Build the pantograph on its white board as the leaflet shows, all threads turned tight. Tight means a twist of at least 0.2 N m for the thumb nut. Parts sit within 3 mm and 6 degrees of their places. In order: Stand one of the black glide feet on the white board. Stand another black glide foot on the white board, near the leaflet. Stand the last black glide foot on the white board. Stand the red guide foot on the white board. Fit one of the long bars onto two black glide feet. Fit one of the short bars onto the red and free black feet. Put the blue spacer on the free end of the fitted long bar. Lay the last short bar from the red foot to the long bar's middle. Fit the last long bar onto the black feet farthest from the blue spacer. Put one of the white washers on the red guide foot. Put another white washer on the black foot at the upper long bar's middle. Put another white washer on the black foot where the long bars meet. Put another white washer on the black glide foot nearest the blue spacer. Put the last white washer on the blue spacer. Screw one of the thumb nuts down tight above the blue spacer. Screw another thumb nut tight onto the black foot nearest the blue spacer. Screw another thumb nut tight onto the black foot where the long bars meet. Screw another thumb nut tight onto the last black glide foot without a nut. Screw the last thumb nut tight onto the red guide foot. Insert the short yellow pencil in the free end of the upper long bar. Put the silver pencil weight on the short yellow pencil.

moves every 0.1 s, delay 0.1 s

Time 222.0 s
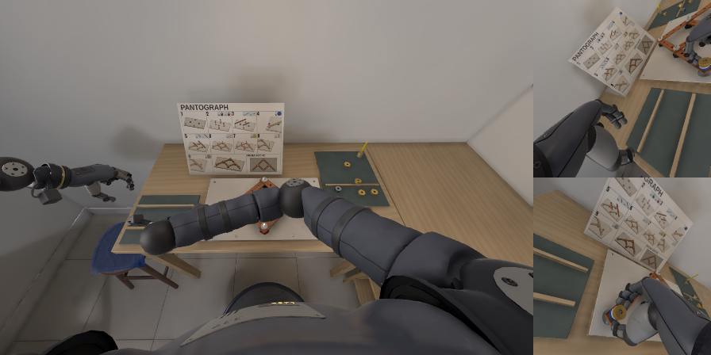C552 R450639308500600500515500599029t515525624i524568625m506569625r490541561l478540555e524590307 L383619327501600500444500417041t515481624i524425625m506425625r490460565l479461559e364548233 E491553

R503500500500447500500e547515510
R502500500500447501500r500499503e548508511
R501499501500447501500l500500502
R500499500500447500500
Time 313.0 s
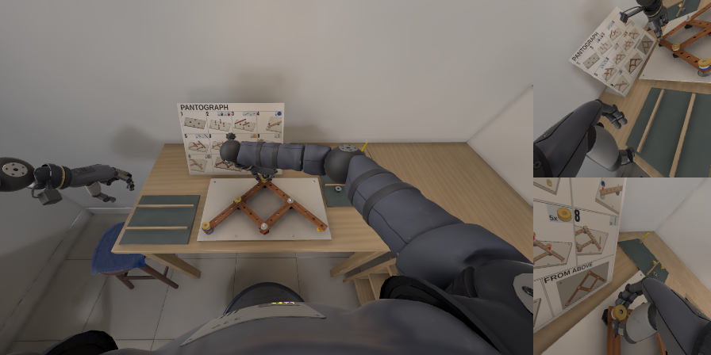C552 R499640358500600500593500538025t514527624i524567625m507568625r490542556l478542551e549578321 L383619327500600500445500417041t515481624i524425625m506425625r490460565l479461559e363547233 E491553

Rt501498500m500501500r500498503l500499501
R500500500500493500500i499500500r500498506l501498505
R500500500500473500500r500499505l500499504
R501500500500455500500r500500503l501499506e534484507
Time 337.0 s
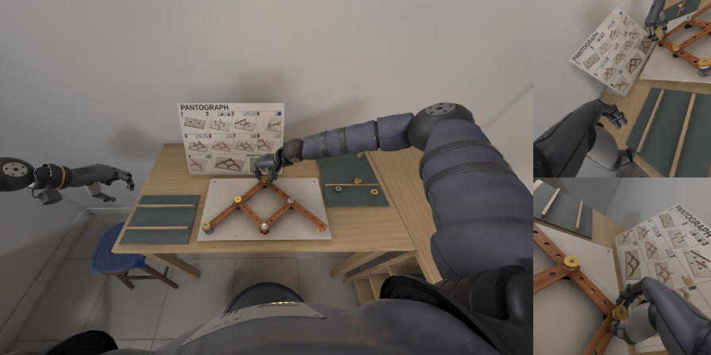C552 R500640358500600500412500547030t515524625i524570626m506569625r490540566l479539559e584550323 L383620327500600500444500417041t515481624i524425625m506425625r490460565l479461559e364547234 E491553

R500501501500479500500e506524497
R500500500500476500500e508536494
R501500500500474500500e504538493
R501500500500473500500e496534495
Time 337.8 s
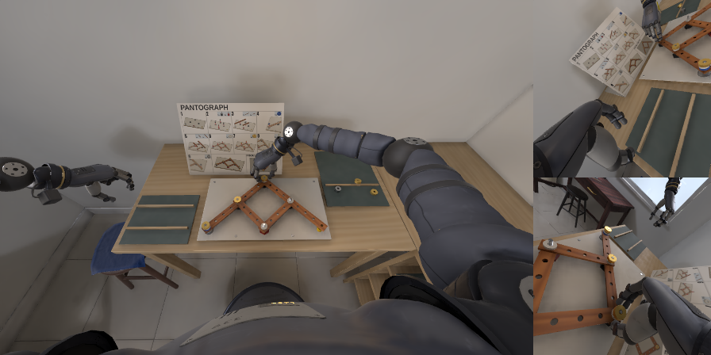C552 R500640358500600500408500460023t516529623i524566625m506568625r490540565l478539559e574573322 L383619327500600500445500417041t515481624i524425625m506425625r490460565l479461559e363547233 E491553

R499499500500457500500t499498500i500501500m500501500r500500501
R500498500500477500500t501512496i499496498m500496498r500500498l500500499
R501499500501504499500t502524491i498489496m500490496r500500497l500500497
R501500500501532499500t503531487i498486495m500487494r500500497e538499496
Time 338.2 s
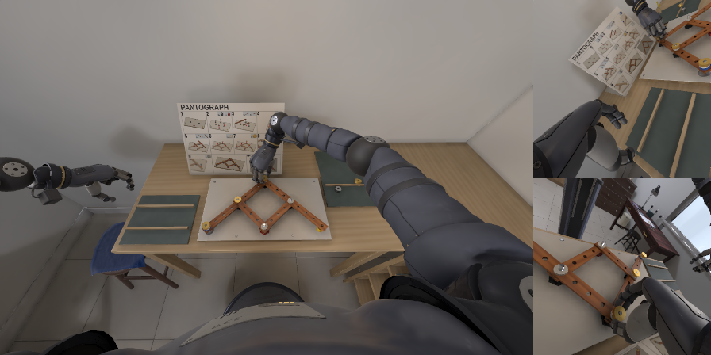C552 R500640358500600499438499422020t516530624i523564625m506565624r490540565l479539559e563573323 L383620327500600500444500417041t515481624i524425625m506425625r490460565l479461559e364547233 E491553

R501500500501548499500t502526490i499489496m500490496r500500497l501500497
R500499499500552500500t501520493i499491497m500491497r500500497
R499499500500548501500t502524491i498489497m499488496r500500497l501501498e542488491
R500500500501539500500t504527489i498487496m499487495r500500497l500500498
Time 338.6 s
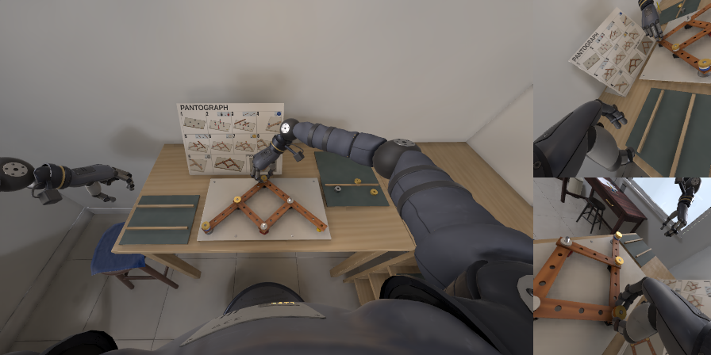C552 R499640358501600499402501480017t515531623i524563624m506565624r490540562l479539555e584571319 L383619327500600500444500417041t515481624i524425625m506425625r490460565l479461559e363547233 E491553

R501499500501533500500i498488496l500500498e519481498
R500500500500531500500t503523491i498489497m500489496r500501497l500500498
R500500500500529500500t502519493i498491497m500491496l500501498e504478503
R500500500500527500500
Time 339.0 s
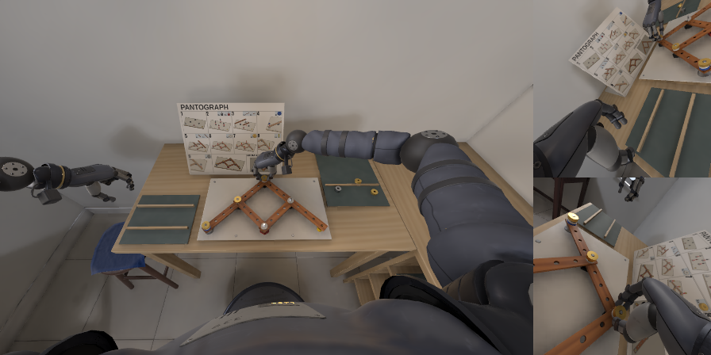C552 R500640358501600500405501530017t516532623i524563625m506565624r490540558l479540553e589562320 L383619327500600500445500417041t515481624i524425625m506425625r490460565l479461559e363547233 E491553

R500500500499527500500r499501498l500501499
R500500500499528500500
R500500500500533500500
R500500500501540500500t503520493m500490497r500502499l500501499
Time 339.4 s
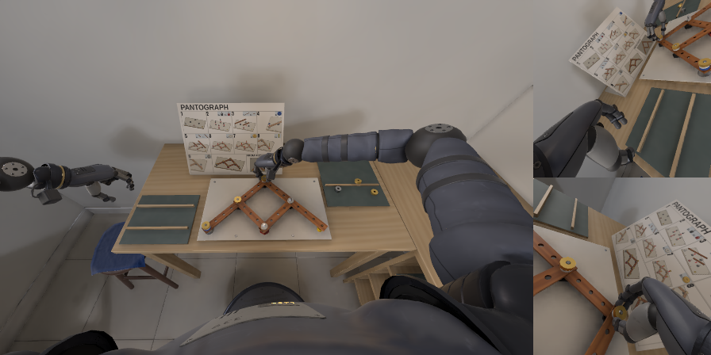C552 R500640358501600499425501566017t515532623i523563624m506565624r490541557l478541552e590565319 L383619327500600500445500417041t515481624i524425625m506425625r490460565l479461559e363547233 E491553

R500500500501545500500t503523492i499489497m500489496e484521501
R500500501500550500500t504526490i498487496m500487495
R500500501500553500500t504528488i498486495m499485494
R500500501500553499500t504526490i498488496m499487495e457518506
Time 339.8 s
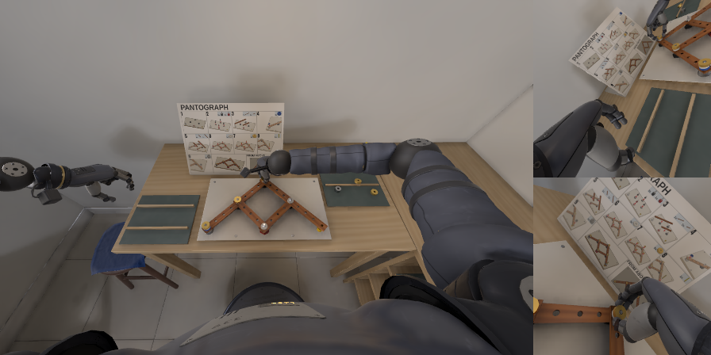C552 R499640358499600499486500599017t515532623i524563625m507565624r490543556l478542551e579575320 L383619327500600500445500417041t515481624i524425625m506425625r490460565l479461559e363547233 E491553

R500500501500553499500t504525490i498489496
R501500501500554499500t505526490e452515501
R502500500500554499500t507529488i498488496m499485494
R502500499500554499500t508529487i498489496e455502500
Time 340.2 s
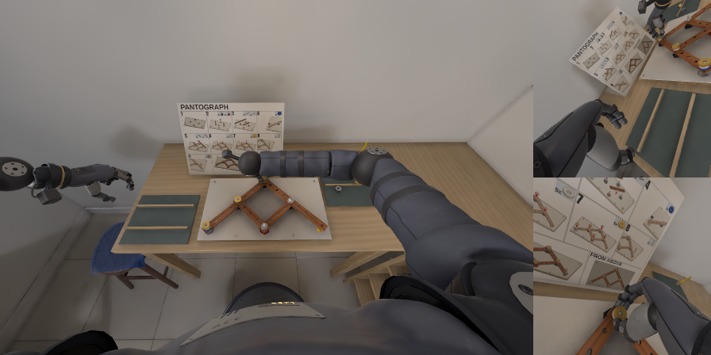C552 R499640358499600500563500578017t513532623i524562624m506566624r490543556l478542551e559582320 L383619327500600500445500417041t515481624i524425625m506425625r490460565l479461559e364547233 E491553

R502500499500543500500e465489504
R502500499500522499500t510528488i496488496
hold
Rt513527488m501484492
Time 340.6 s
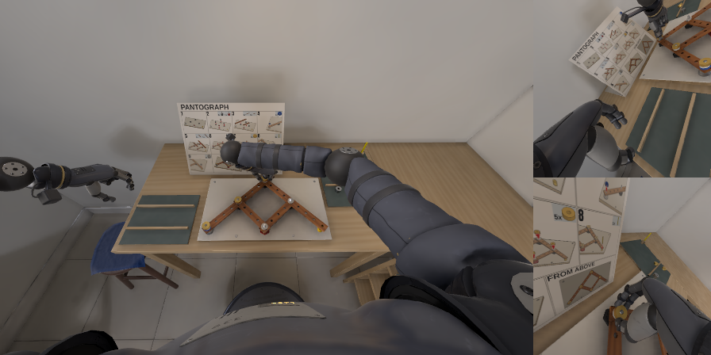C552 R499640358500600501592500538015t510533623i525561624m505566625r490543556l478542551e549580320 L383620327501600500445500417041t515481624i524425625m506425625r490460565l479461559e364547233 E491553

hold
Rt508516495i498493498m500491497
Rt500502500i500499500m499499500
Rt499499500i500501500m499501500
Rt500498500i500502500m499503500
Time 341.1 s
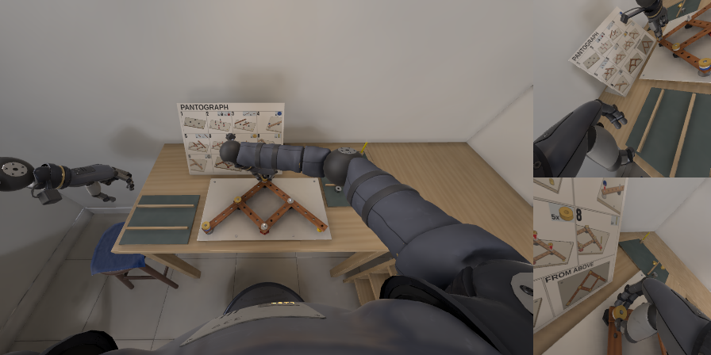C552 R499640358500600501592500538017t510532623i525562625m505566625r490543556l478542551e549579320 L383619327500600500445500417041t515481624i524425625m506425625r490460565l479461559e364547233 E491553

Rt501497500i499503500m499504500
Rt500497499i499503499
Rm500499500
Rm500498500
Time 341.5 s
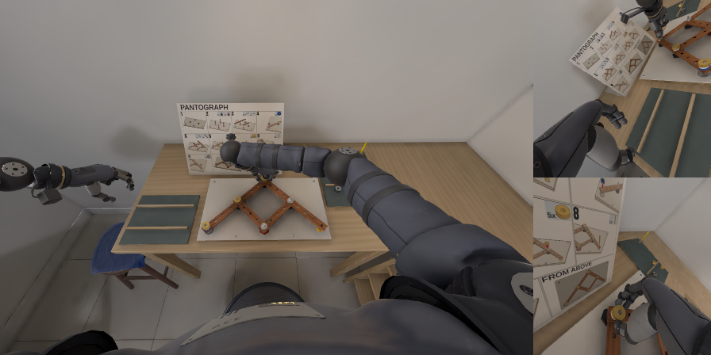C552 R499640358500600500593500538025t510528623i525566625m504570625r490543556l478542551e549580321 L383619327500600500444500417041t515481624i524425625m506425625r490460565l479461559e363547233 E491553

Rt502497501i500501501m501499500r500499502l500499501
R500499500t504497501i500501501r500498506l501498505 L500500499
Rt504497502i499501501r500499505l500499504
Rt503499501i499501500m501501500r500499503l501499506
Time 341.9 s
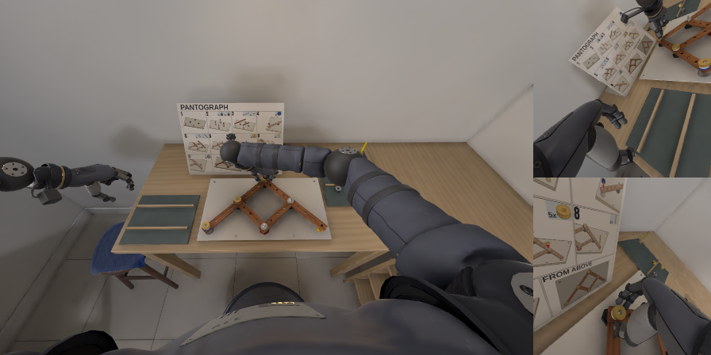C552 R499640358500600500592500538028t512525623i525568625m505569625r490541559l478540553e549580321 L383619327500600500445500417041t515481624i524425625m506425625r490460565l479461559e363547233 E491553

Rr500498504
R500500500500492500500t501500500l501499504
R501500500500476501500r500499503l500500502 L501500501
R501500500500463500500r500500502e530489505
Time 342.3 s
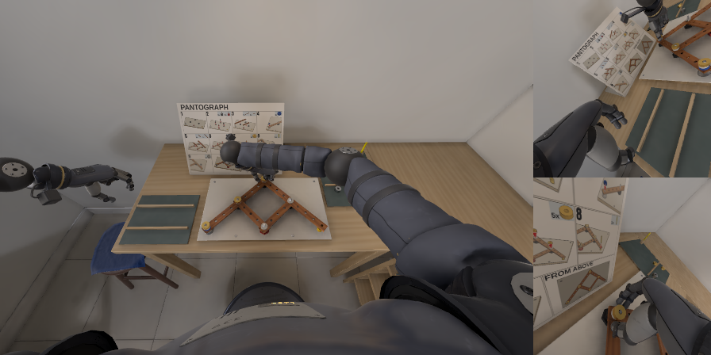C552 R499640358500600500588500547029t514525624i524569625m506569625r490539564l479539559e553579321 L383619327500600500444500417041t515481624i524425625m506425625r490460565l479461559e364547233 E491553

R501499500500459500500l500500501 L501499500
R501499499500459500500t501502500r500501501
R501500499500459500500t501511498i499496499m500496499r500501499l501500499e534485502
R501500499500467500500t501503500i500499500m500499500r500501500l501500500
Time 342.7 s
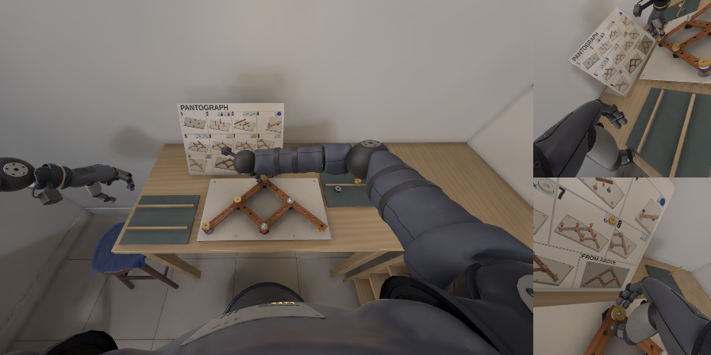C552 R499640358500600500544500590029t515525624i524569625m506569625r490540566l479539560e568573323 L383620327500600500444500417041t515481624i524425625m506425625r490460565l479461559e363547233 E491553

R500499500500484501500t501511497i499494499m500494498r500500499l500500498
Rt501513496i500493499m500494498r500500497l500500497
R500500500t501510497i500495499m500496499
Rt502516495i499492498m500494498r500500497l501501497
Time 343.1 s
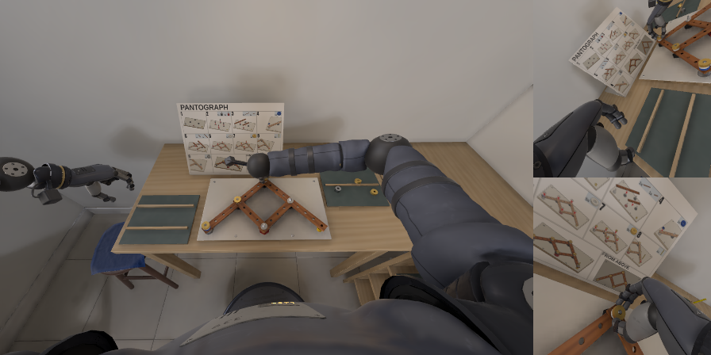C552 R499640358500600500523500597019t515531623i523566625m506565624r490540563l479539557e572571323 L383619327500600500444500417041t515481624i524425625m506425625r490460565l479461559e363547233 E491553

Rt503526490i498487496m500489496r500500497
R500500500500506500500t503527489i498486495m499488495l501501498
R500500501500518500500t503529488i498484495m499487495r500500497l500500498
R499500501499528500500t504529488i498483495m499487495l500500498
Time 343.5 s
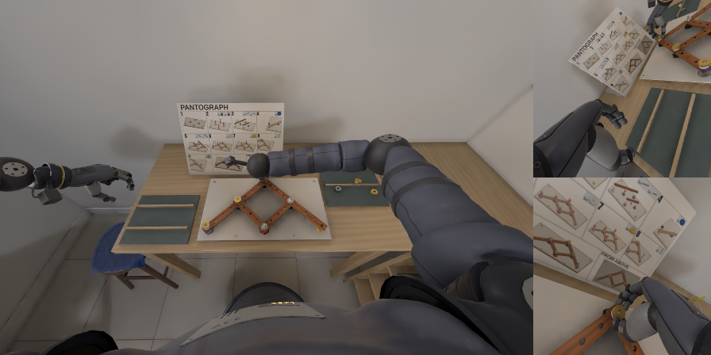C552 R499640358499600500530500595017t514532623i523565625m506564624r490540560l479540554e568573323 L383619327500600500444500417041t515481624i524425625m506425625r490460565l479461559e363547233 E491553

R500499501499531499500i498484495r500501497l500500498e473509500
R500500500500531499500t509529487i498486495l500501498
R501500500500531500500
R501499500500531500500t514530487i497488496m500485494r499501499e475507497
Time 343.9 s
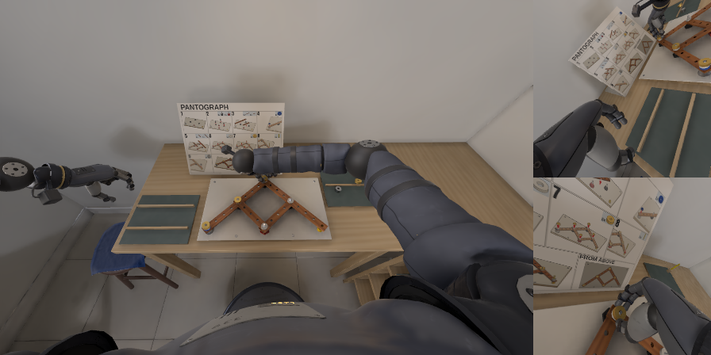C552 R499640358500600500570500572015t507533622i525562624m506565624r491541557l479541552e558577322 L383619327500600500445500417041t515481624i524425625m506425625r490460565l479461559e364547233 E491553

R500499500500531500500
R499499501500525500500t517529488i496485495m500488495r499501499l500501499
R499499501500513500500
Rt519527488i497483494m499490496r500502499
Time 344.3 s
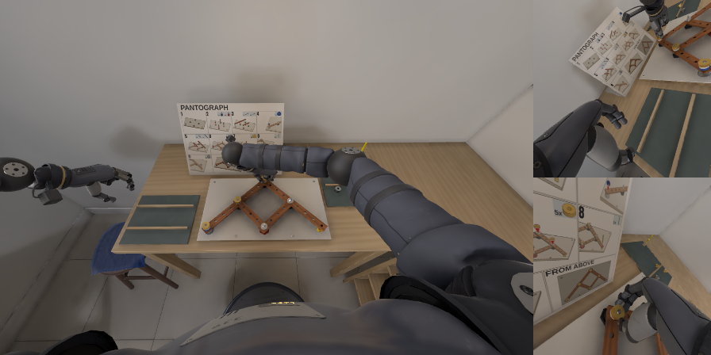C552 R499640358500600500592500539011t506536622i524564625m506561623r490542556l478542551e550580321 L383619327500600500445500417041t515481624i524425625m506425625r490460565l479461559e363547234 E491553

R498499503t511525489i497485495 L499500500
hold
Rt510521492i497486495m500494497r500500501l500500501
R497499504t511507498i499493497m501501499r500498503
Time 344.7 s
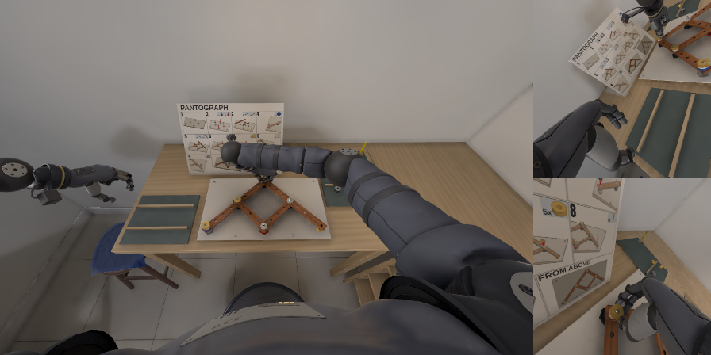C552 R499640358500600500593500537006t505539620i524564625m505557622r490543556l478542551e549580321 L383619327500600500444500417041t515481624i524425625m506425625r490460565l479461559e363547234 E491553

Rt508492503i500501500m501509502r500497506l501499504
Rt506486504i500505501m501512503r500498509l501496506
Rt508485504m501511503r500499507l501497507
Rt510488502i499504500m501506501 L500501501
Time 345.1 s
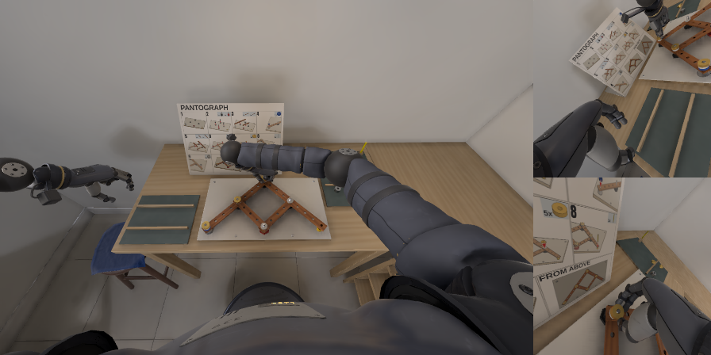C552 R499640358500600500593500537023t510529624i524568626m506567625r490540563l479539556e549580321 L383619327500600500445500417041t515481624i524425625m506425625r490460565l479461559e363547233 E491553

R501500500t505496500i500501499m500501500r500500502 L501500501
Rt501500500
Ri500499500
hold
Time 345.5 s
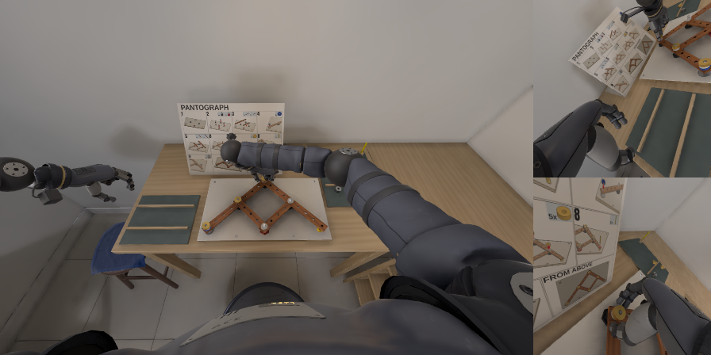C552 R499640358500600500593500538032t516523625i524570625m506570625r490540566l479539559e549580321 L383619327500600500445500417041t515481624i524425625m506425625r490460565l479461559e363547234 E491553

hold
hold
hold
R500493500e500491504
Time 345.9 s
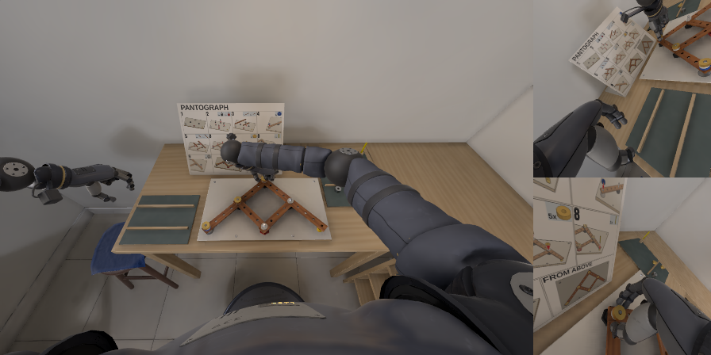C552 R499640358500600500592500538031t515524625i523569625m506570625r490540566l479539559e550580320 L383620327500600500444500417041t515481624i524425625m506425625r490460565l479461559e364547233 E491553

R502485500t500497500i500504500m500504500e503481508
R514478501499501500500e515474510
R528477502498501500500i500504500e527471510
R541484503497502500500e536469508
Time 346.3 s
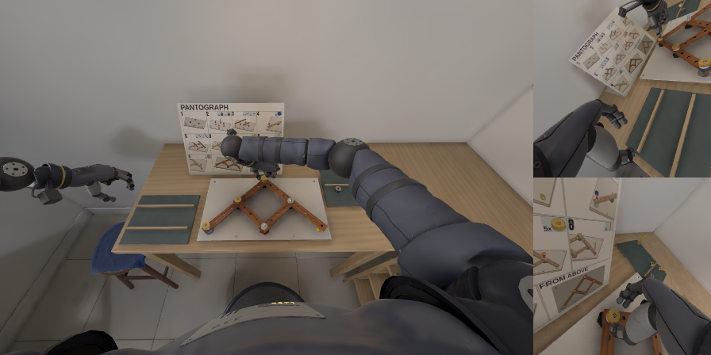C552 R503633358500600499593501537036t515521625i523572625m506573625r490540566l479539559e556569324 L383620327501600500445500417041t515481624i524425625m506425625r490460565l479461559e364547233 E491553

R550494503496502500500e540468505
R553500503496502500500e540474501
R552501503496502500500e542487495
R552501503495502499500e539495492
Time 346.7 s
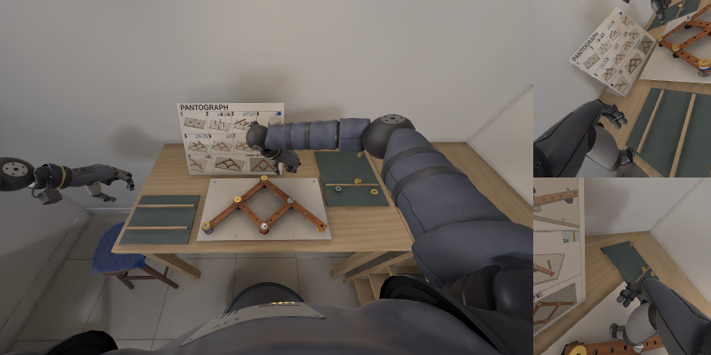C552 R525630360499600494594503534038t515521625i523574625m506574625r490540566l479539559e574559325 L383619327500600500444500417041t515481624i524425625m506425625r490460565l479461559e363547233 E491553

R552502503496502499500e538494490
R553502503496503500500
R552502503496503500500
R552502503496502499500
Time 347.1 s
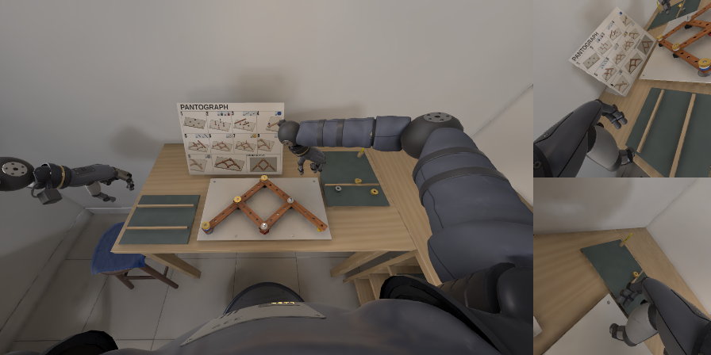C552 R548631361499599488595505530038t515521625i523574625m506574625r490540566l479539559e592557319 L383619327500600500445500417041t515481624i524425625m506425625r490460565l479461559e363547233 E491553

R552502503496502499500
R552502503496502499500e529494483
R552502503497502499500e525494484
R552502504497502499500e523495484
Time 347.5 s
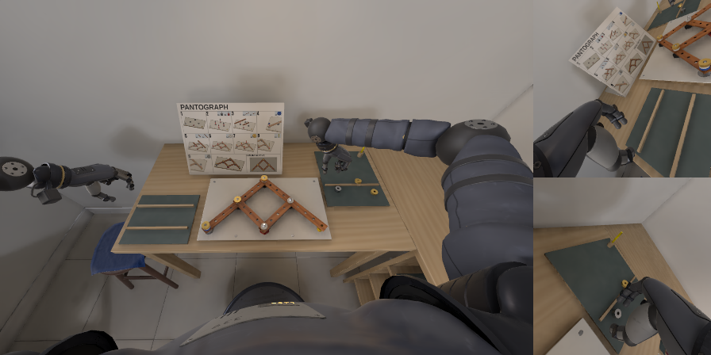C552 R571632362500598482596505527038t515521625i523574625m506574625r490540566l479539559e604555312 L383619327500600500445500417041t515481624i524425625m506425625r490460565l479461559e363547233 E491553

R552503503496502499500e520497485
R550506503496502499500e516501487
R545511503497502500500e513505488
R531515502498502500500e506507494
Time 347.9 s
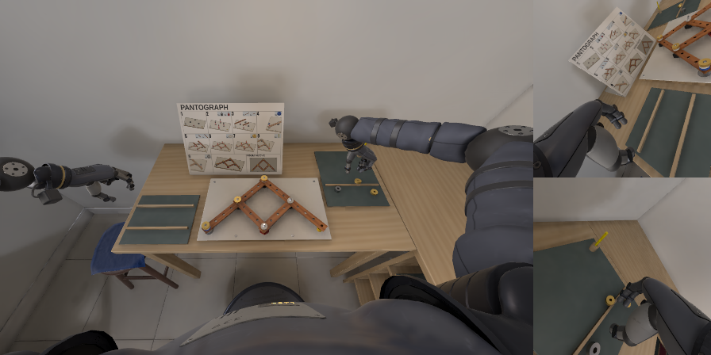C552 R594634363500597476597506524038t515521625i523574625m506574625r490540566l479539559e612556306 L383619327500600500445500417041t515481624i524425625m506425625r490460565l479461559e363547233 E491553

R515515501e501508498
R504511500
R500506500
R499504500
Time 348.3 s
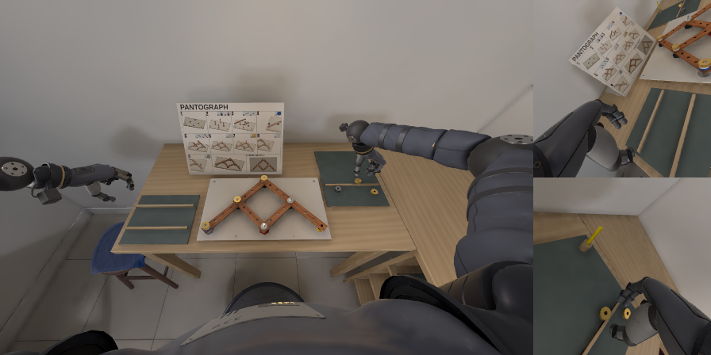C552 R600640364500597475597506523038t515521625i523574625m506574625r490540566l479539559e612558306 L383619327500600500445500417041t515481624i524425625m506425625r490460565l479461559e363547233 E491553

hold
R500501500
hold
hold
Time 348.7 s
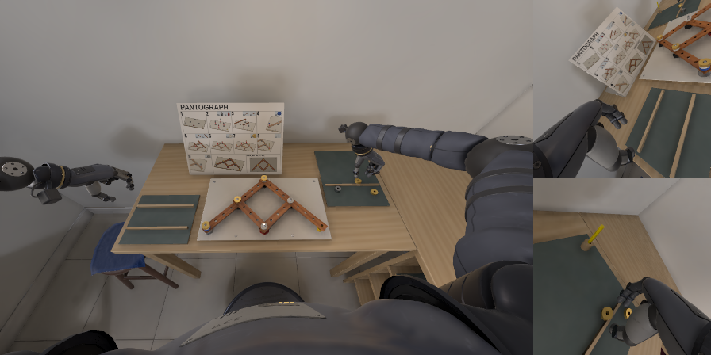C552 R600641364500597475597506523038t515521625i523574625m506574625r490540566l479539559e611558306 L383619327500600500445500417041t515481624i524425625m506425625r490460565l479461559e363547233 E491553

hold
hold
R500510500500500499500
R500519500
R500521500
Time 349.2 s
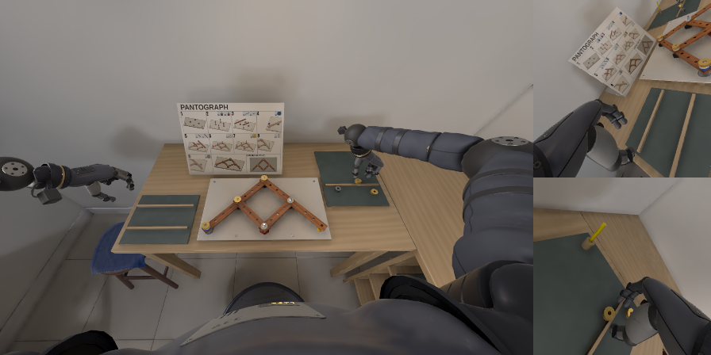C552 R600645364500597475597505523038t515521625i523574625m506574625r490540566l479539559e610561307 L383619327500600500444500417041t515481624i524425625m506425625r490460565l479461559e363547234 E491553

R500517500
R500511500
R500505500
R500503500
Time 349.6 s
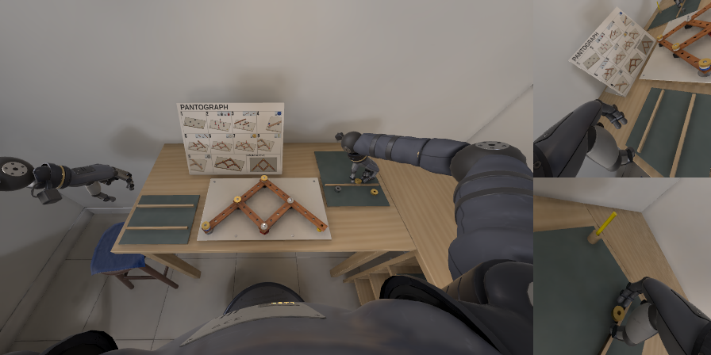C552 R600650364501597475597505523038t515521625i523574625m506574625r490540566l479539559e609563307 L383619327500600500444500417041t515481624i524425625m506425625r490460565l479461559e363547233 E491553

R500502499t501499500
hold
Rt501506500i500496500m500496500
Rt501513500i500488500m500488500
Ri500488500m500488500
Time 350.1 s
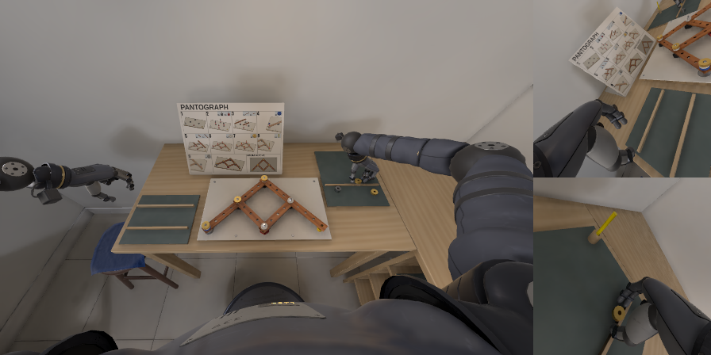C552 R600650364500597475597506523035t514522625i524572625m506572625r490540566l479539559e609563307 L383619327500600500445500417041t515481624i524425625m506425625r490460565l479461559e363547234 E491553

Rt501505499i500498500m500499500
Rt501512496i499495498m500496498r500500498l500500499
Rt502523492i499491497m500491496r500500497l500500497
Rt503528489i498487495m499487494l501500497
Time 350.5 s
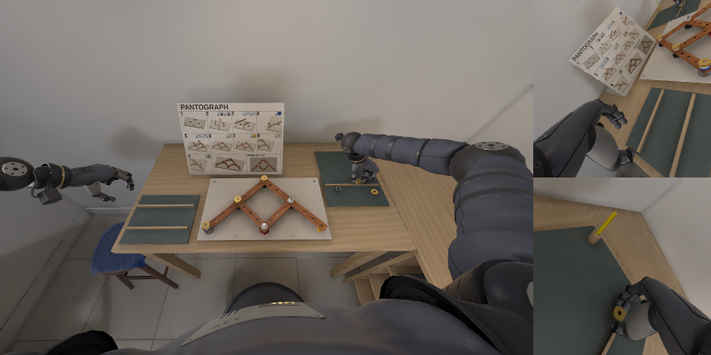C552 R600650364501597475597505523019t515530624i523564625m506565625r490540565l479539559e609563307 L383619327500600500444500417041t515481624i524425625m506425625r490460565l479461559e363547233 E491553

Rt502523491i498488496m499488495r500500497
Rt502520493i498489497m500489496r500500497l501501498
Rt501516495i499491498m500491497l501501498
Rr500500497l500500498
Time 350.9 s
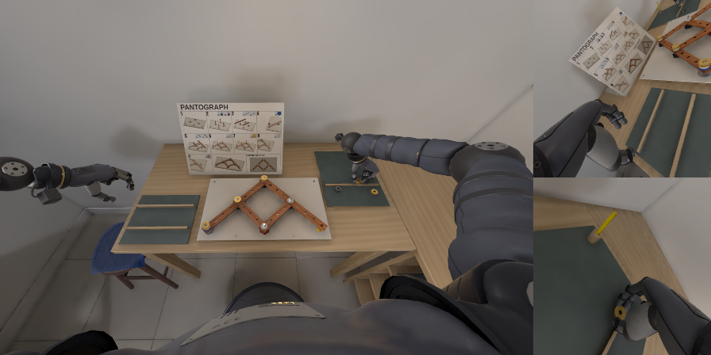C552 R600650364501597475597505523018t515531624i523564625m506565625r490540562l479539555e609563307 L383619327500600500444500417041t515481624i524425625m506425625r490460565l479461559e363547233 E491553

R500500500t501521492i499489496m500489495l500500498
R500496500t502524491i498488496m500488495r500501497l500500498
R500490500t502522492i498489496l500501498
R499480500500498500500t501517495i499492498m499491497r500501498
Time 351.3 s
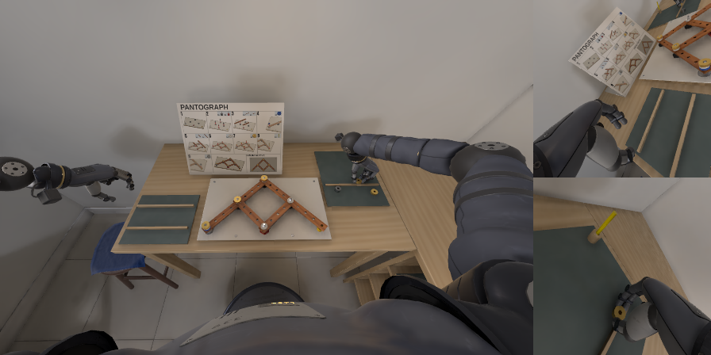C552 R600649364501597475597505523017t515531624i524563625m506565625r490541559l479540553e609562307 L383619327500600500444500417041t515481624i524425625m506425625r490460565l479461559e363547233 E491553

R497471499500496501500r500501498l500501499e510483494
R493471497501491503500l500501499
R490477495501486503500m500491496r499501499
R489484495501484504500t502519494m500490496r499501499l500501499
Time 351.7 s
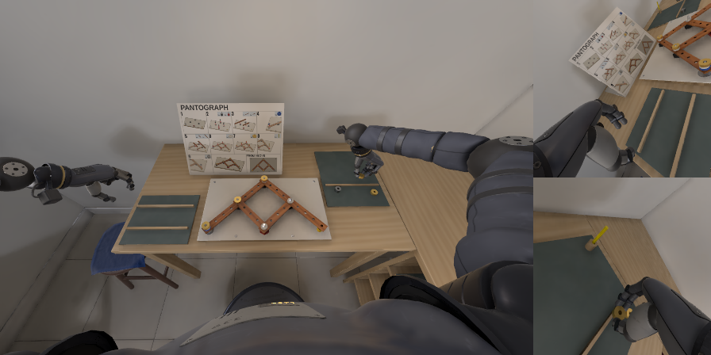C552 R598638363501597476594508533018t515531624i524563625m506565625r490542557l478541551e615556303 L383620327500600500444500417041t515481624i524425625m506425625r490460565l479461559e363547234 E491553

R488489496501483504500t503522492i498490496m500489495
R488492496501483504500t502518494i498492497m500491496r500501499
R488494495501484504500
R488495495501484504500
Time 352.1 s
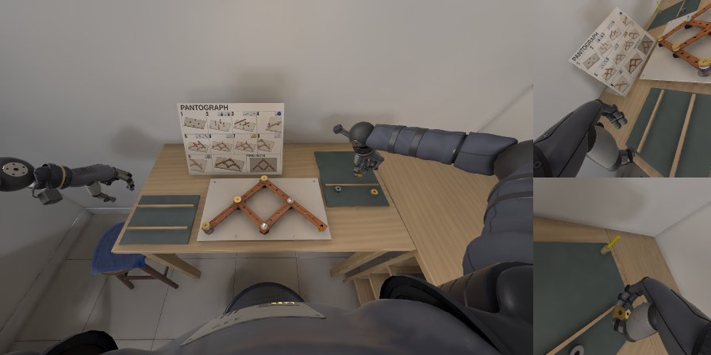C552 R593634361501597478582512556018t515531624i524563625m506565625r490543556l478542551e620554298 L383619327500600500444500417041t515481624i524425625m506425625r490460565l479461559e363547233 E491553

R488496495501483504500
R489498495501483504500
R488499495501484504500e508495490
R488499495501484504500
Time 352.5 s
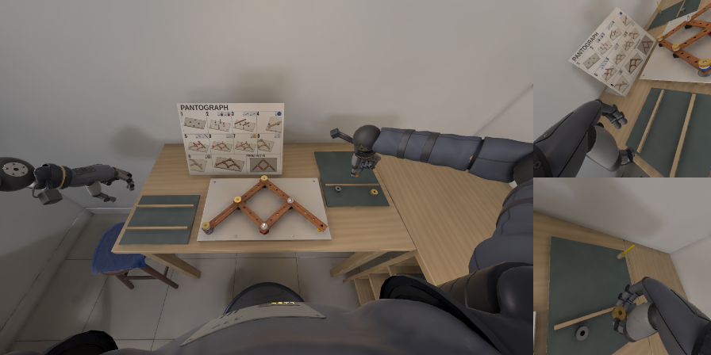C552 R587632359501598479564515575018t515531624i524563625m506565625r490543556l478542550e623553294 L383619327500600500444500417041t515481624i524425625m506425625r490460565l479461559e363547234 E491553

R488498496501483504500
R489499495501483504500
R488499495501484504500
R488500495501484503500
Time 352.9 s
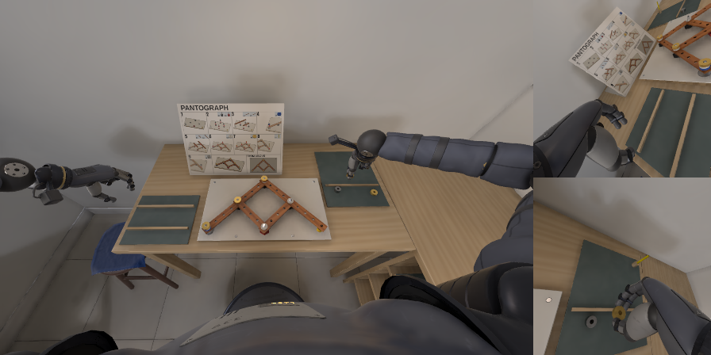C552 R582632357500598481542517589018t515531624i524563625m506565625r490543556l478542550e626553289 L383620327500600500445500417041t515481624i524425625m506425625r490460565l479461559e363547234 E491553

R488499495501483503500
R488499495501483503500
R488499495502483503500
R488499495502483504500
